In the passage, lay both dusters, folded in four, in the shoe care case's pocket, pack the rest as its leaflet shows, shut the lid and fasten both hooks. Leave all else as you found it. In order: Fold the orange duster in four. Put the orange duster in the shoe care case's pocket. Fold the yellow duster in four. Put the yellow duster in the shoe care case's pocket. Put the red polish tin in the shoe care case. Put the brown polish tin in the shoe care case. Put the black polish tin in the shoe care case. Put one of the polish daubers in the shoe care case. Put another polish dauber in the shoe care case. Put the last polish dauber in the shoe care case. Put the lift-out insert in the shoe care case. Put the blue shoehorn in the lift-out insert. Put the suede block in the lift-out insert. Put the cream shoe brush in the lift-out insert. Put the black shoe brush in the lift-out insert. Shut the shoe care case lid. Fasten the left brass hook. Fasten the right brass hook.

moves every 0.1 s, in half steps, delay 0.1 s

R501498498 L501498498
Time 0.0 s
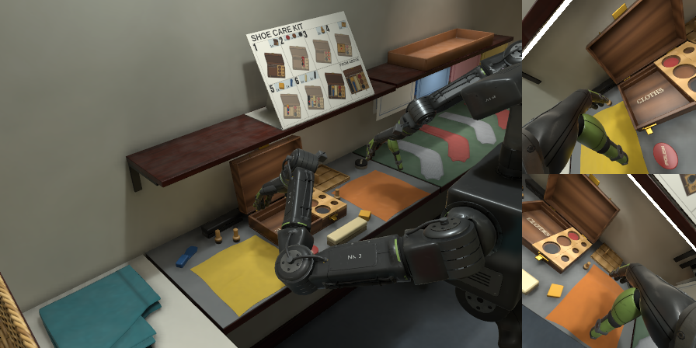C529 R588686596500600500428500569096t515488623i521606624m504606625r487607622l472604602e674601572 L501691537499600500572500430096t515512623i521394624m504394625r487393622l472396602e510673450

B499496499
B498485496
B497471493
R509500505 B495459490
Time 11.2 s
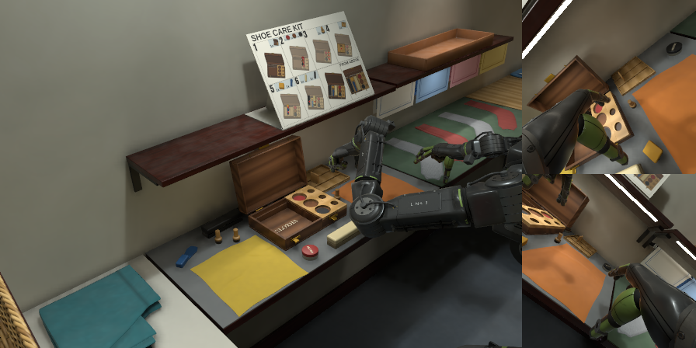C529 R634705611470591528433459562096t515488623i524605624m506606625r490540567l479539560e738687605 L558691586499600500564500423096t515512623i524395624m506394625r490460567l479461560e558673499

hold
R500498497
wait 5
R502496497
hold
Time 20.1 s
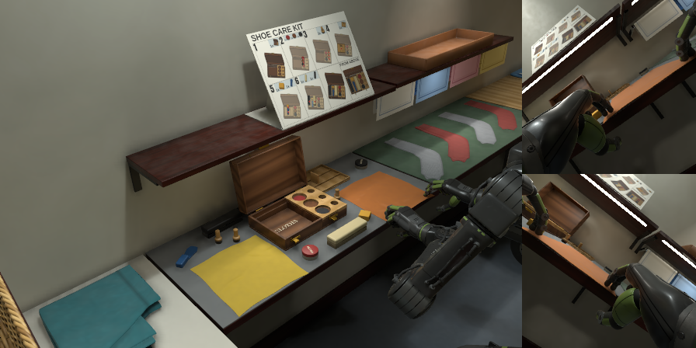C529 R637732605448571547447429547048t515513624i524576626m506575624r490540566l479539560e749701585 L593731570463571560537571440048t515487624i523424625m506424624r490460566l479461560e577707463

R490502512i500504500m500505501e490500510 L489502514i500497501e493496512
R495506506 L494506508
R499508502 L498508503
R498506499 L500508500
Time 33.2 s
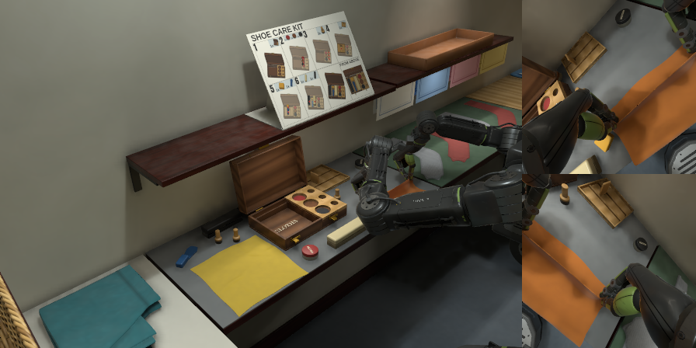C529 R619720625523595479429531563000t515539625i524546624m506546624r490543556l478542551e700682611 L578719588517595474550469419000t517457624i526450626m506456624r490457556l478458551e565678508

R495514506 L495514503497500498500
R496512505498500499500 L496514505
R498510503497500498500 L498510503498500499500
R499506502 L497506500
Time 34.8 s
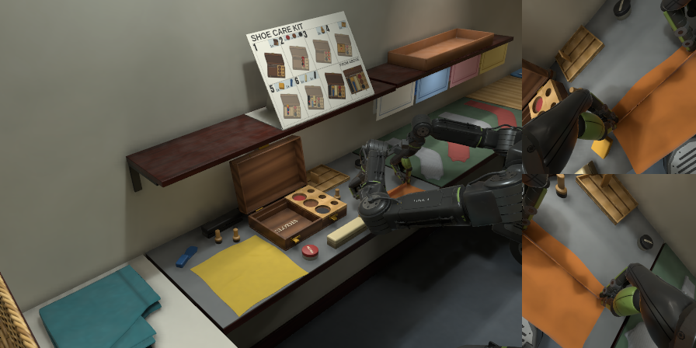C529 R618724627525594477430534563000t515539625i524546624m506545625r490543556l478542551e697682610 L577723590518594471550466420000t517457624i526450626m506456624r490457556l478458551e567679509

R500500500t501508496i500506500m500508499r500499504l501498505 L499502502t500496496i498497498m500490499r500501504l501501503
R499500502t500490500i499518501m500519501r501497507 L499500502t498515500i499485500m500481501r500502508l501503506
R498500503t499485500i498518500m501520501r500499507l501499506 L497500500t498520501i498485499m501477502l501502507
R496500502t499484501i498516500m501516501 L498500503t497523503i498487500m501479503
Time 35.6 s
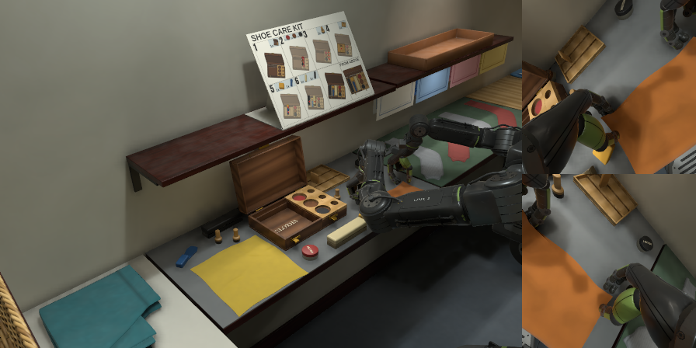C529 R616725629525594477430534563028t515526624i524568625m506568625r490540566l479539559e695682610 L575724592518594471550466420028t515475624i523433625m506432625r490459565l479461559e567678511

R493496509 L491498508
R493496509 L491496508
R491496508 L493496509
R491496508 L493496509
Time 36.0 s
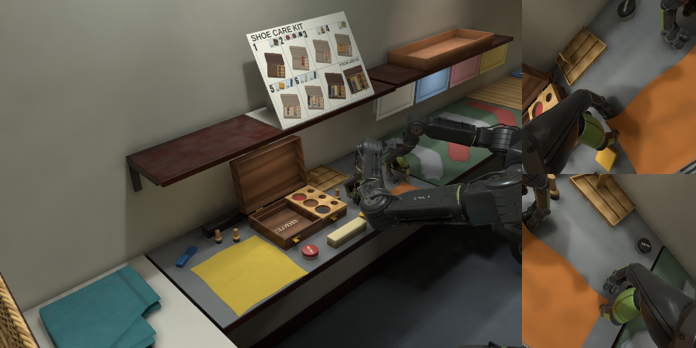C529 R614725631525594477430535563027t515526624i524567625m506567625r490540566l479539559e693681610 L573724594518594471550466420026t515474624i524432625m506432626r490460566l479461560e568678513

R494498508 L494498508
R494496508 L494496508
R492490507 L492490507
R493482505 L493484505
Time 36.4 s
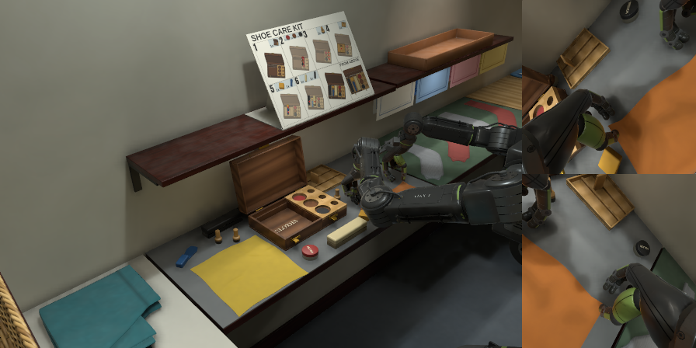C529 R612724633525594477430535563027t515526624i524567625m506567625r490540566l479539559e691680610 L572723596518594471550466420026t515474624i524432625m506432626r490460566l479461560e569677515

R496472505 L496474505
R498466503 L498464503
R499462502 L499460502
R499462502e494476508 L499462502
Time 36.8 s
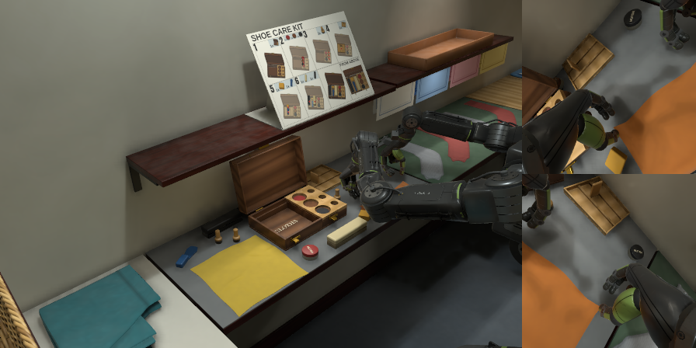C529 R611719635525594477430534563027t515526624i524567625m506567625r490540566l479539559e689677611 L570718598518594471550466420026t515474624i524432625m506432626r490460566l479461560e569674516

R499468502 L499468502
R500478500 L498478499
R500488497
hold
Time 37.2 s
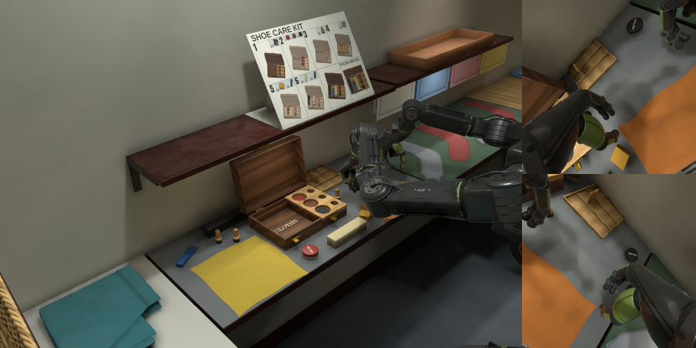C529 R611713635525594477430534563027t515526624i524567625m506567625r490540566l479539559e688674612 L570712598518594471550466420026t515474624i524432625m506432626r490460566l479461560e569671517

hold
hold
R504496495502496501500t500494500i500507500m500507500 L501494493502500501500t500512500i500488500m500488499
R503496493503490502500 L498490486505500504500t500513500i500487500m500487499
R507494488505484507500 L496486476512498507500m500490500
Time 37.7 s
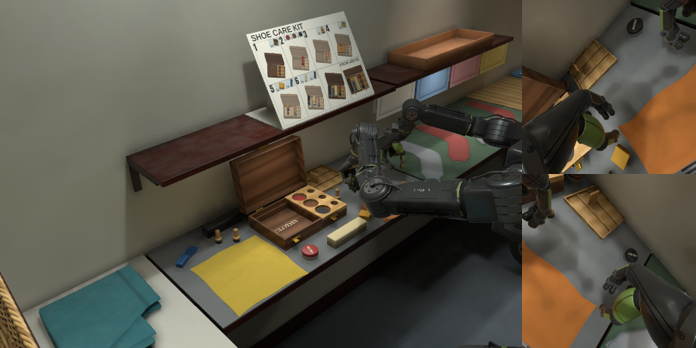C529 R611713635525594477429534562029t515524624i524569625m506569625r490540566l479539559e689674612 L570712598518594472550466420032t515476624i524429625m506430626r490460566l479461560e568671517

R511492483505478509500 L494482469515498510500i500497500
R514492483506472512500 L492480465517498511500
R514492483506470512500 L493480464517496511500
R514492483506470512500 L493480464518496512500
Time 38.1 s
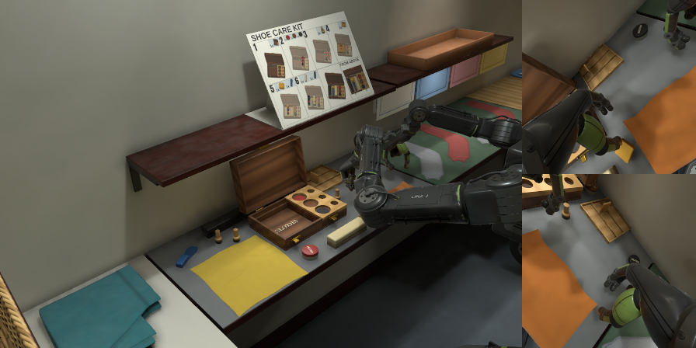C529 R613712633522596485418526551039t514520624i524574625m506574625r490540566l479539559e695676613 L568709592511598482553479418052t515487624i524420625m506420625r490460566l479461560e563673508

R514492483506470512500 L492482463518496512500
R515494481504470511500 L493484461517498511500
R515496481503470510500 L493486461517498511500
R512498484503470510500 L494490459517500511500
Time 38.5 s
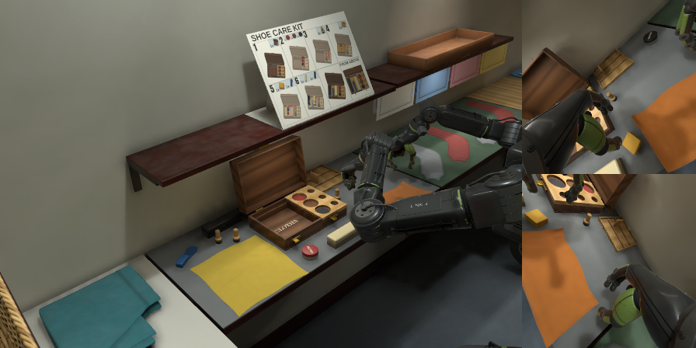C529 R615711629516599494406517531039t514520624i524574625m506574625r490540566l479539559e703678613 L566705585503600496556495417052t515487624i524420625m506420625r490460566l479461560e558675496

R512502484501470508500 L492496458517500511500
R512502484498470509500 L494500457515500510500
R513504487498470509500 L494502457515502510500
R513504487499468507500 L494502457515502510500
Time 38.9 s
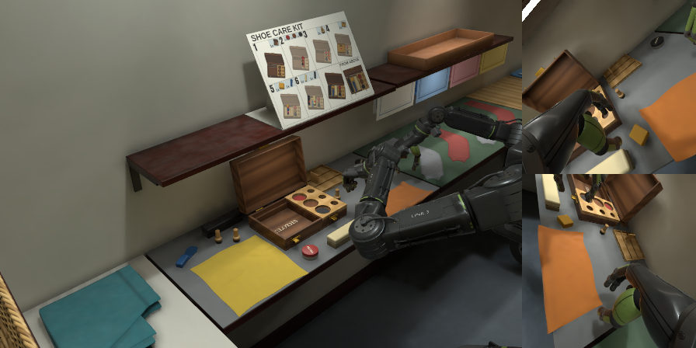C529 R618711626510600498401510509039t514520624i524574625m506574625r490540566l479539559e708680613 L564704576494599509556511418052t515487624i524420625m506420625r490460566l479461560e556678482

R514504486499468507500 L494502457515502510500
R514506486497468507500 L494502457517502511500
R512504484497468507500 L494504457516502512500e502494433
R511504486499470507500 L494504457514502511500e502490433
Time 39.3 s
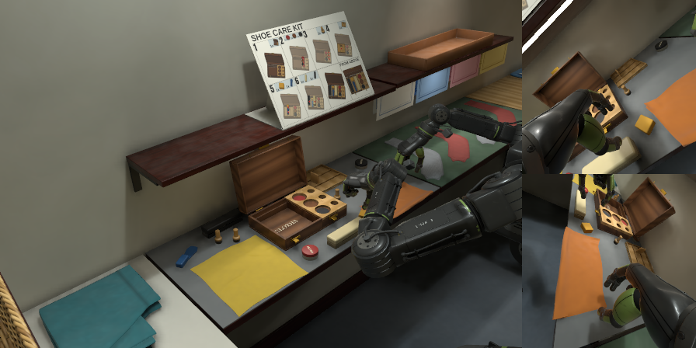C529 R620713623504600498401504484039t514520624i524574625m506574625r490540566l479539559e712681613 L563705568487597521553525419052t515487624i524420625m506420625r490460566l479461560e556679467

R513506487499470507500 L494504457515502510500e507490434
R514506486497468507500 L494502457517500511500
R513504487498468509500 L495502458517500511500
R512506489499470507500 L496504461514502508500
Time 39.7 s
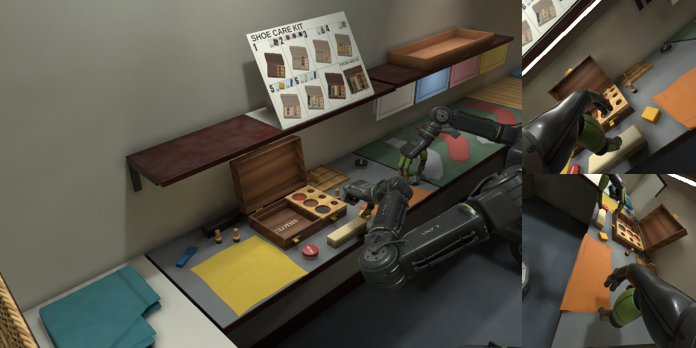C529 R622714620499600497408498461039t514520624i524574625m506574625r490540566l479539559e713683612 L561706559479592533550539423052t515487624i524420625m506420625r490460566l479461560e557677452

R512508489499474504500 L495504465512502507500
R509514492499478504500 L497502475508502506500
R505518497499482502500 L501500486505502504500
R503520500500488500500
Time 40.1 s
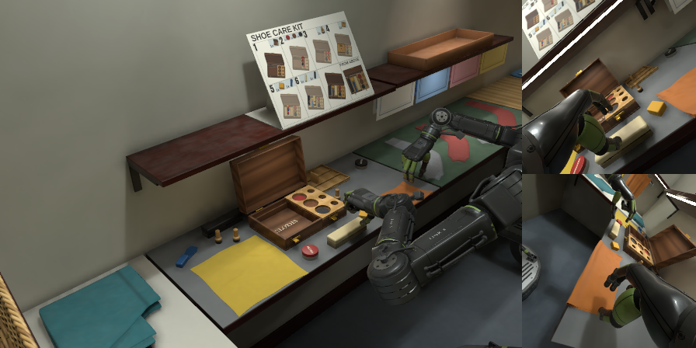C529 R624716618494600496418493443039t514520624i524574625m506574625r490540566l479539559e713684611 L560706552474587541546549426052t515487624i524420625m506420625r490460566l479461560e559673441

R501520498500490500500
R501516498500494500500
R501508498500496500500
hold
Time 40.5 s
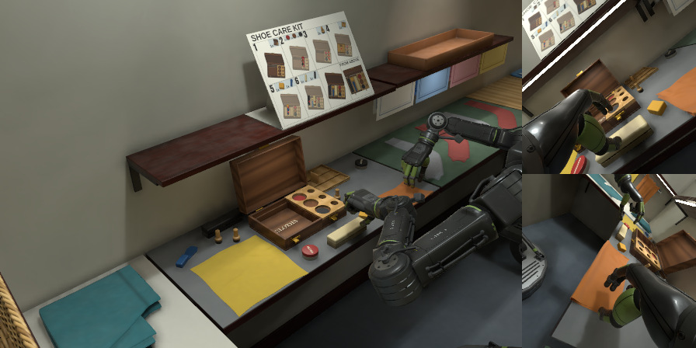C529 R624721618495600495423493437039t514520624i524574625m506574625r490540566l479539559e711685610 L560706551474587542545550426052t515487624i524420625m506420625r490460566l479461560e560673440

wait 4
R503498500
hold
hold
hold
R502500501
R503504502
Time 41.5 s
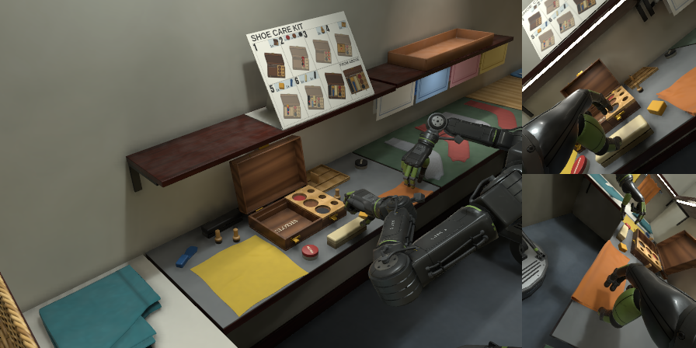C529 R625722618495600495424493436039t514520624i524574625m506574625r490540566l479539559e711685610 L560706551474587542546550426052t515487624i524420625m506420625r490460566l479461560e560673440

R503510502
R504516501
R504514501
R502512501
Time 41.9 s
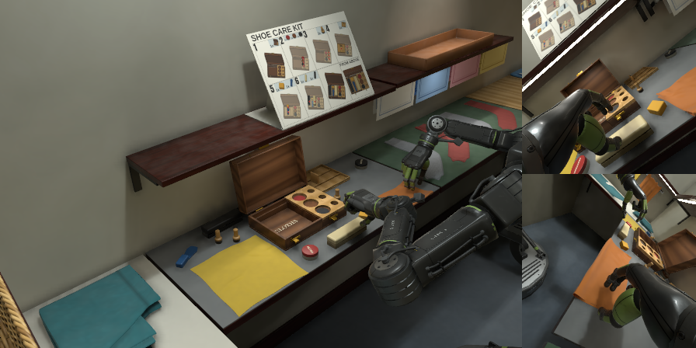C529 R625724619495600495424493436039t514520624i524574625m506574625r490540566l479539559e711686610 L560706551474587542546550426052t515487624i524420625m506420625r490460566l479461560e560673440

R502508501
R501506498
R503502500
R503502500
